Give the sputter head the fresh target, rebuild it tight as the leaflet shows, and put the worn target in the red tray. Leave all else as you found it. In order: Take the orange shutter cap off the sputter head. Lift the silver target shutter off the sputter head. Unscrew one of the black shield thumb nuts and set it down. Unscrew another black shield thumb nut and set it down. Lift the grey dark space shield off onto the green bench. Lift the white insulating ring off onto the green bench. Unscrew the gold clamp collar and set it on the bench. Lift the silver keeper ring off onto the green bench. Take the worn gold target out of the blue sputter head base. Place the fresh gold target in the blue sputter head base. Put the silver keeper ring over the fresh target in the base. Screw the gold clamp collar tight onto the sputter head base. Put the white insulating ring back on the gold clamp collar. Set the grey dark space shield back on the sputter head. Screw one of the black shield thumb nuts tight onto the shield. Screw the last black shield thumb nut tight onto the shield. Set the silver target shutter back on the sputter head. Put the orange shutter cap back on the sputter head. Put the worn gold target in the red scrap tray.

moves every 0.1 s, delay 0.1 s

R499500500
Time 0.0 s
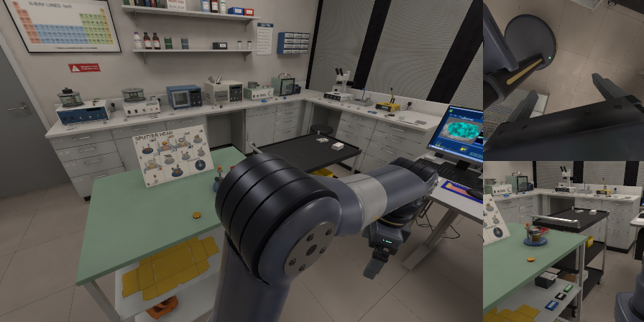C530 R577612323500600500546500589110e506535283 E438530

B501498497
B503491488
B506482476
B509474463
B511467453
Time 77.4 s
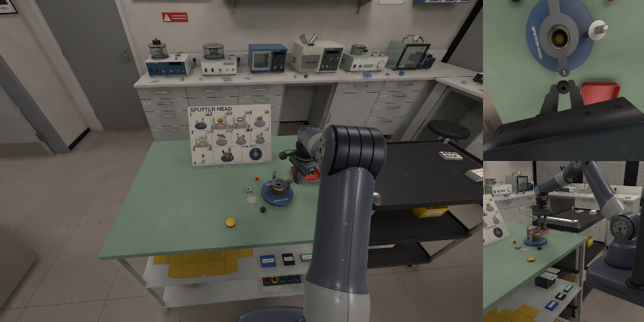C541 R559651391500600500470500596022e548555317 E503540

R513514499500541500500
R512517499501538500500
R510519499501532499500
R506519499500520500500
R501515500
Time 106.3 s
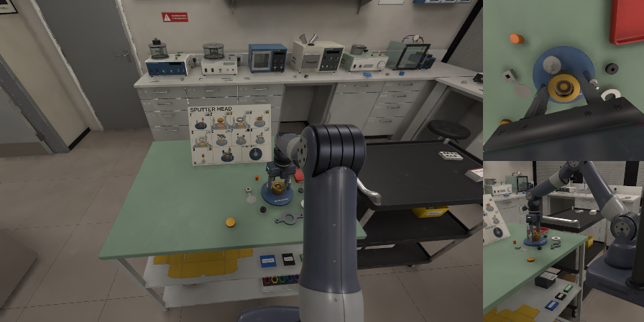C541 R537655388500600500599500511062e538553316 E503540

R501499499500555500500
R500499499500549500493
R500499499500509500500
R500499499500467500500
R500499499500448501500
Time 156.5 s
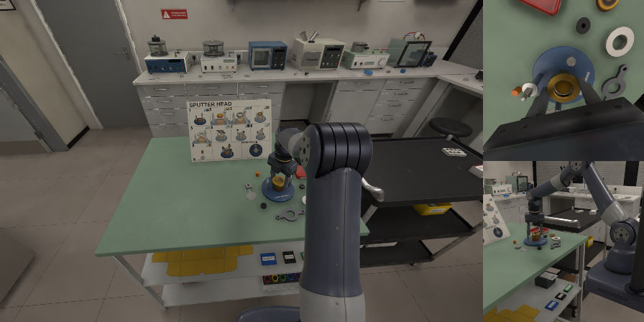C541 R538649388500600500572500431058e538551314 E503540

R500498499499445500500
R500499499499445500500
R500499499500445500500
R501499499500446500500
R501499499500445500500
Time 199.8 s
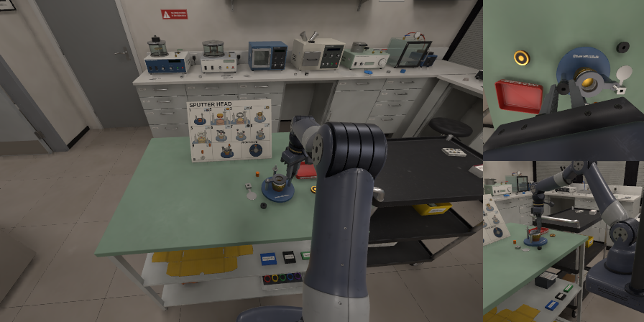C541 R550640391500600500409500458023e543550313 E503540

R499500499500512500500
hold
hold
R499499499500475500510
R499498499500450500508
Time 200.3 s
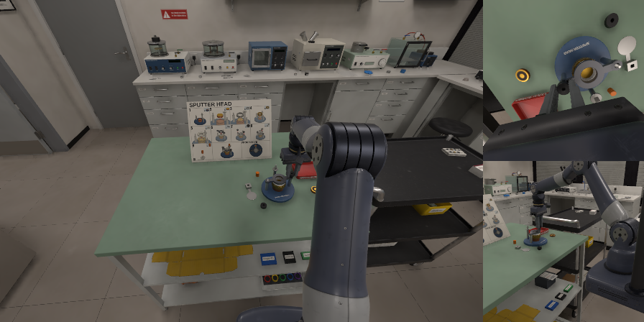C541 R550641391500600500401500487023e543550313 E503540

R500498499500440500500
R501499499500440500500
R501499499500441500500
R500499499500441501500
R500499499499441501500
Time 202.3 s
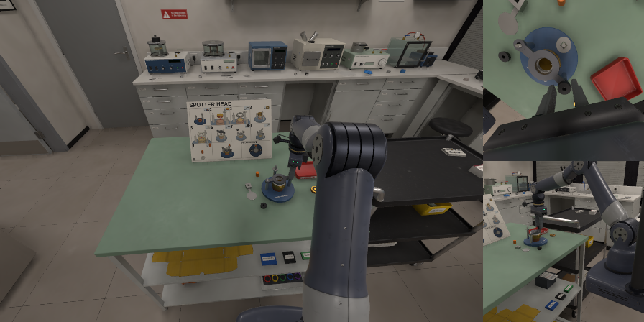C541 R550640390500600500517500599031e543550313 E503540

R501499499500441500500
R501499499500441500500
R500499499500441500500
R500499499500449500489
R500500499500492500500
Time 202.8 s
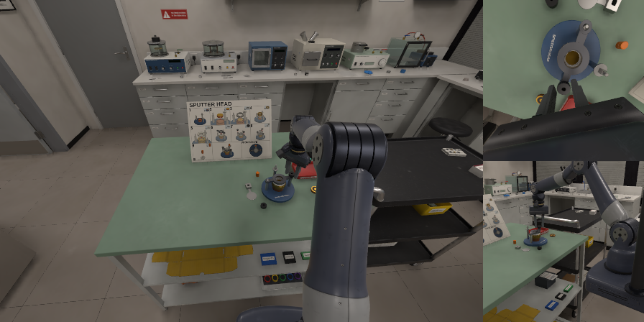C541 R550640390500600500418500557031e543550313 E503540

R500500499500536500500
R500500499500555500500
R500500499501559500500
R501500499501559500495
R501500499500559500500
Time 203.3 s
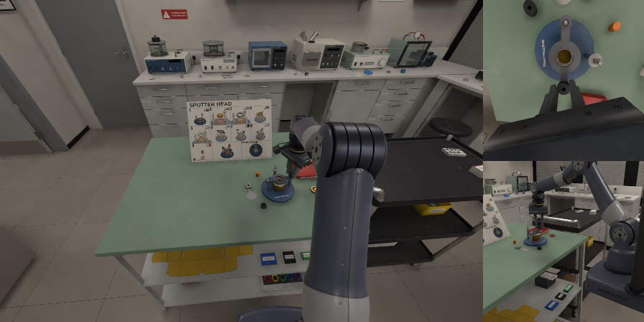C541 R550640391500600500458500591024e543550313 E503540

R501500499500559500500
R501500498500558500500
R501500498500559500500
R500500498501560500500
R500500497500559500500
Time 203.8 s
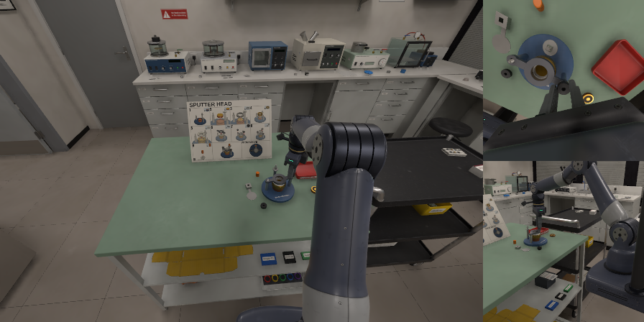C541 R550640391500600500563500578024e543550313 E503540

R500500497500559500500
R500500497500560500500
R500500497500560500500
R499500497500560501500
R499500497500558501500
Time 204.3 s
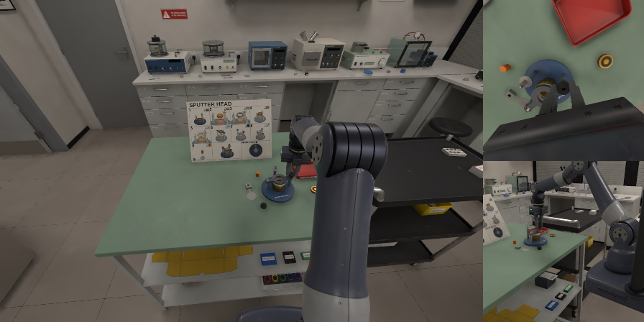C541 R550640391500600501597500476024e543550313 E503540

R499500497500559501500
R499500497500559501500
R498500498500559501500
R498500498500559501500
R498500498500559501500
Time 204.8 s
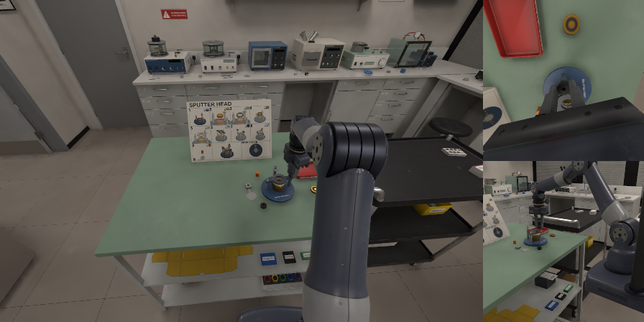C541 R550640391501600500521500402024e543550313 E503540

R498500498500559501500
R498500499500560500500
R498500499501558500500
R498500499501558500500
R499500499501551501510
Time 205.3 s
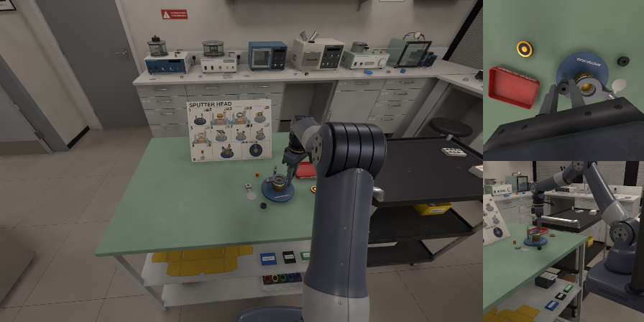C541 R550640391501600500421500438024e543550313 E503540

R499500499500509501507
R499499500500465500500
R500499500500444500500
R501499499500441500500
R501499499500441500500
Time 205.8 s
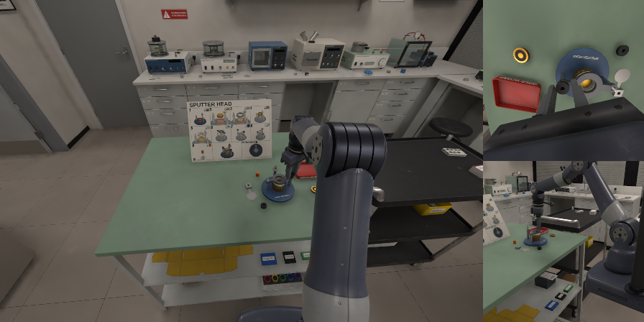C541 R550640391500600500425500434031e543550313 E503540

R500499499500442500500
R500499499500441500500
R500499499500441500500
R500499499500441500500
R500499499499441500500
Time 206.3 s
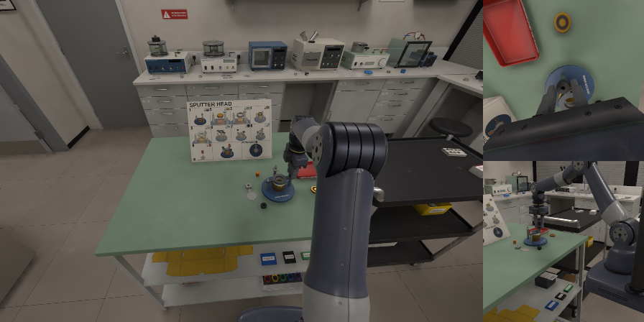C541 R550640391500600500527500404031e543550313 E503540

R501499499499440500500
R501500499500440500500
R500500499500441501500
R500499499499441500500
R501499499500441500500
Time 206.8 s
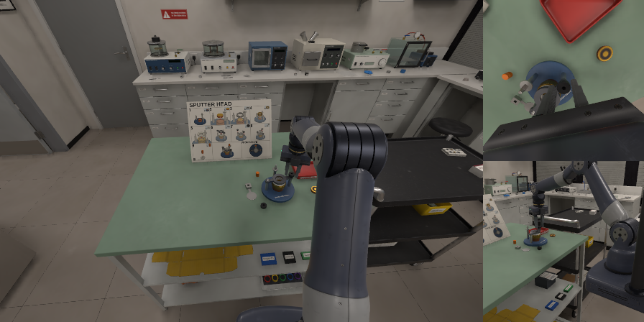C541 R550640391500600500599500483031e543550313 E503540

R500499499500442500500
R500499499500441500500
R500499499500440500500
R501499499500441500500
R501499499500441500500
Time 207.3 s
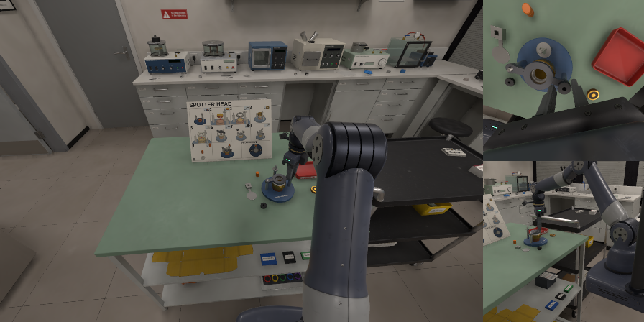C541 R550640391500600500558500582031e543550313 E503540

R500500499500441500500
R500500499500442500500
R500499499500441500500
R500499499500442500500
R500499499500442500500
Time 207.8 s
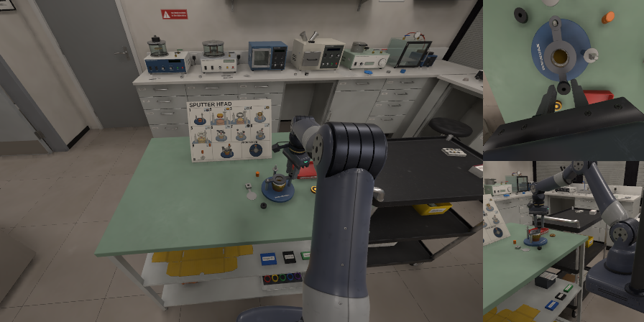C541 R550640391500600500451500587031e543550313 E503540

R501499499500446500500
R501499499500465500500
R500499499500488500500
hold
hold
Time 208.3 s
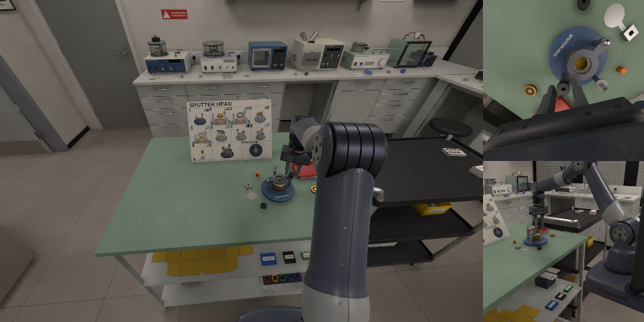C541 R550640391500600500405500531031e543550313 E503540

R501500499501525500489
R501500499501550500500
R501499499500558500500
R500499499500560500500
R500499499500559500500
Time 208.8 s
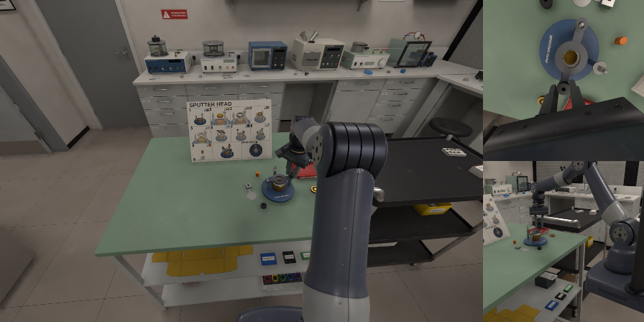C541 R550641391500600500438500579024e543550313 E502540

R500499499500559500495
R500499498500559500500
R500499498500558500500
R500499498500558500500
R500499498500559500500
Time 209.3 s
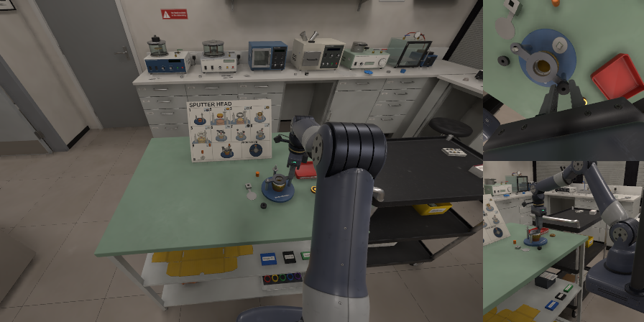C541 R550641391500600500544500590024e543550313 E503540

R500499498500559500500
R500499498500559500500
R500499498500560500500
R500499497500558500500
R499499497500559500500
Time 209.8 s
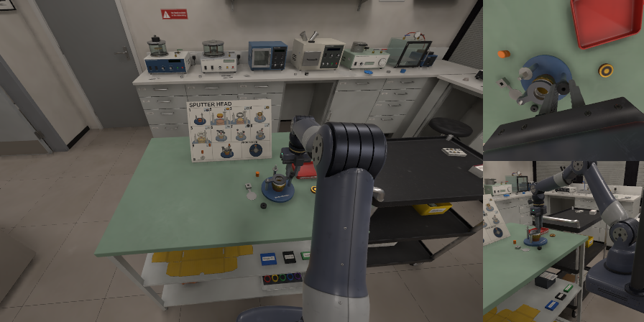C541 R550641391500600500600500499024e543551313 E503540

R499499497500559500500
R499499498500560500500
R499499498500559500500
R499499498500560500500
R499499498500558500500
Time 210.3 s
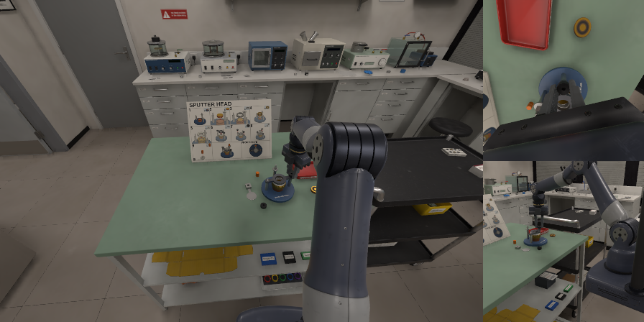C541 R550641391500600500542500409024e543550313 E503540

R499499498500559500500
R499499498501558500500
R499499498501560500500
R499499499501559500500
R499499499500560500500
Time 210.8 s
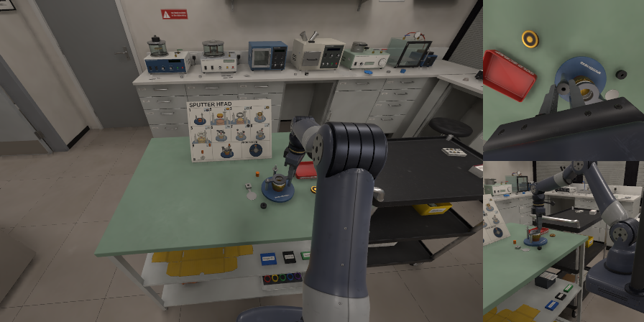C541 R550641390500600500437500422024e543550313 E503540

R499499499501550500510
R499499499501508500507
R499499499500464500500
R500499499499445500500
R501499499499442500500
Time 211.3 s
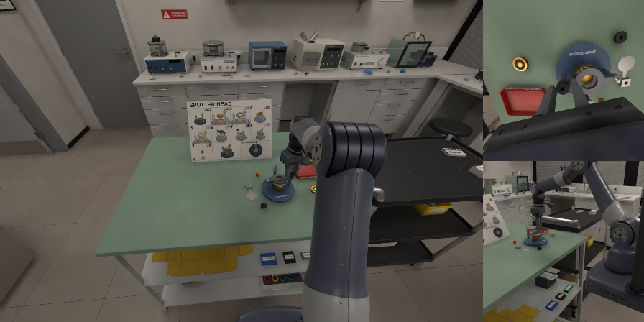C541 R550641391500600500413500451031e543550313 E503540

R501499499500441501500
R500499499500441501500
R500499499500441500500
R500499499500440500500
R501499499500441500500
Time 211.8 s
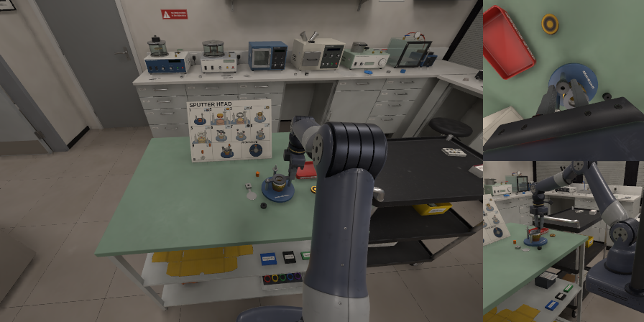C541 R550641391500600500505500400031e543550313 E502540

R501500499500442500500
R500500499500440500500
R500499499499441500500
R500499499499442500500
R500499499500441500500
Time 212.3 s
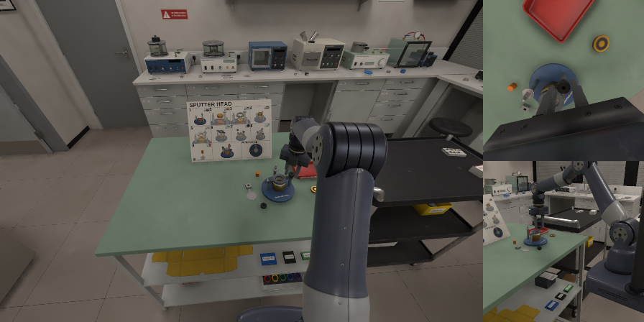C541 R550641391500600500592500461031e543550313 E503540

R500499499500441500500
R501499499500440500500
R501500499500441500500
R501499499500441500500
R500499499500440500500
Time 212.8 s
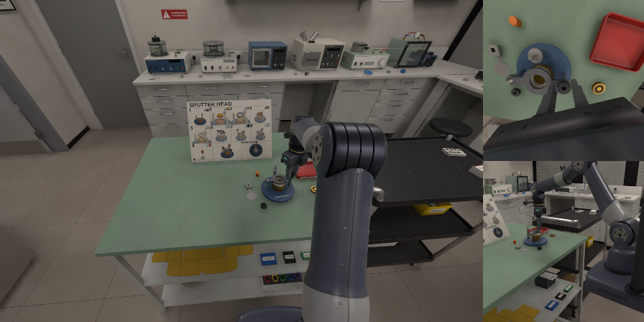C541 R550641391500600500575500566031e543550313 E503540

R500499499500441500500
R500499499500441500500
R500499499500441500500
R500499499500442500500
R501499499500441500500
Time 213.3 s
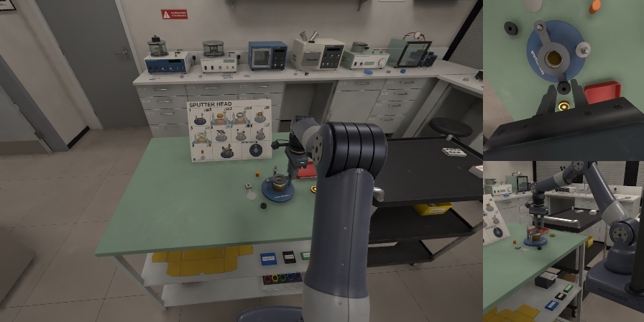C541 R550641391500600500473500596031e543550313 E503540

R501500499500441500500
R500500499500450500489
R500499499500490500500
R500499499500535500500
R500499499500556500500
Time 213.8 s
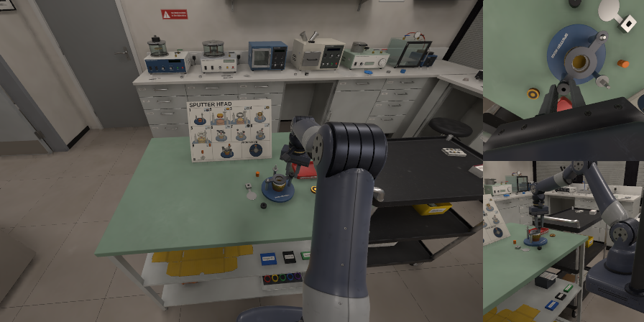C541 R550641390500600500412500547024e543550313 E502540

R500499499500559500500
R500499499500559500495
R501499499500559499500
R501499499500560499500
R501499498501560500500
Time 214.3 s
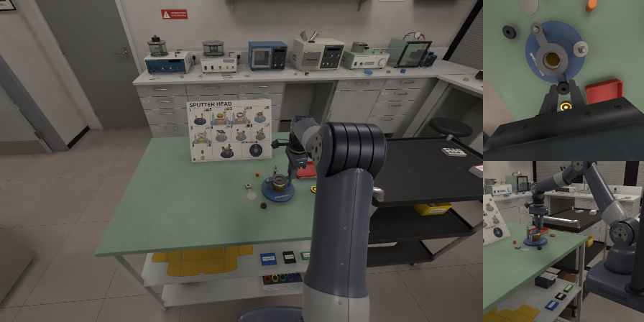C541 R550641391500600500500500600024e543551313 E502540

R501499498501559500500
R500499498500559500500
R500499497500559500500
R500499497500558500500
R500499497500558500500
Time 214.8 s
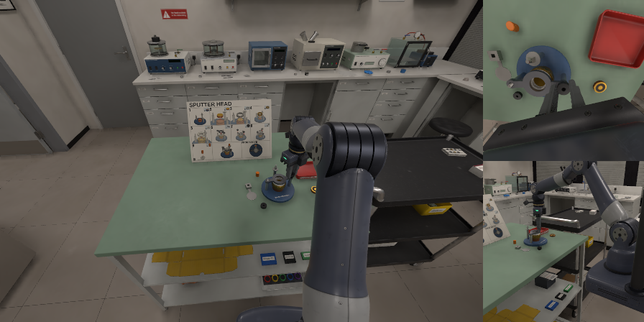C541 R550641391500600500591500542024e543550313 E503540

R500499497499560500500
R499499497500560500500
R499499497500560500500
R499499497500560501500
R499499497500559501500
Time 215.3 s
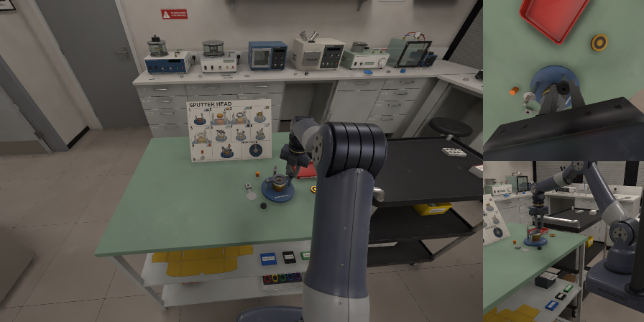C541 R550641391501600501578500437024e543550313 E503540

R499499498500559501500
R498499498500559501500
R498499498500560501500
R498499498501559500500
R498499499501559500500
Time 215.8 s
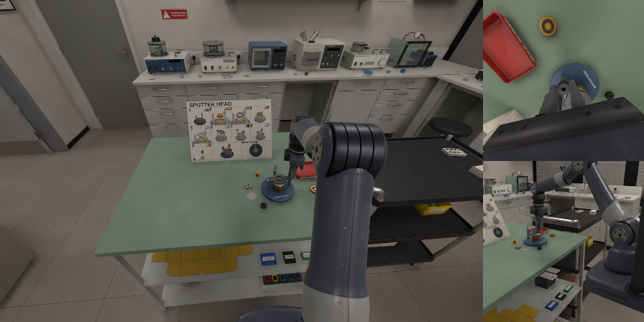C541 R550641391500600500477500403024e543551313 E503540

R498499499501559501500
R499499499501560501500
R499499499501556500500
R499499499500534500500
R499499499500513500500
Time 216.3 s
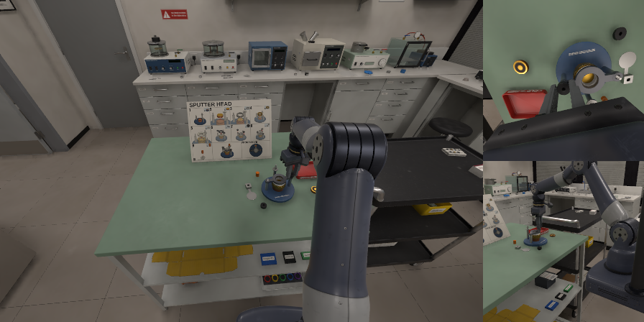C541 R550641390500600500403500475024e543550313 E503540

hold
hold
R499499499500475500510
R499499499500451500507
R499499499500442500500
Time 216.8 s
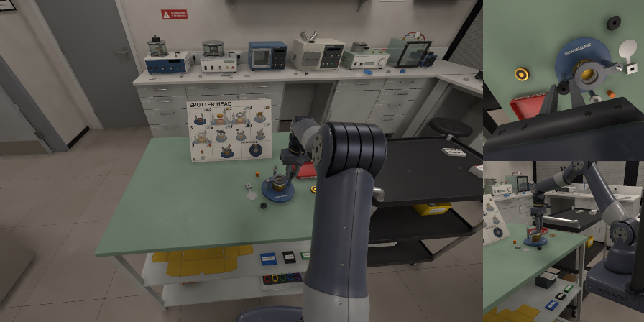C541 R550641390500600500404500474026e543550313 E503540

R500499499500443500500
R501499499500443500500
R501499499500442500500
R501499499499443500500
R500499499499442500500
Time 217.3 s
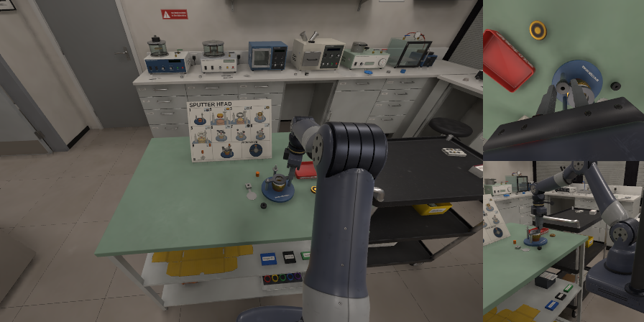C541 R550641391500600501478501402031e543550313 E503540

R500500499500443500500
R500500499500442500500
R500499499499444500500
R500499499499444500500
R501499499500443500500
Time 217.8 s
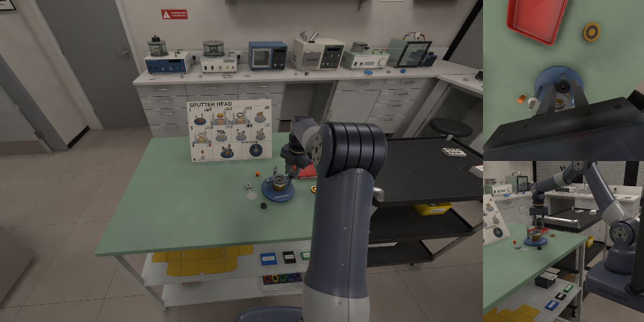C541 R550641390500600500576500435031e543550313 E503540

R501499499500443501500
R500499499500442500500
R500500499500444500500
R500499499500444500500
R501499499500444500500
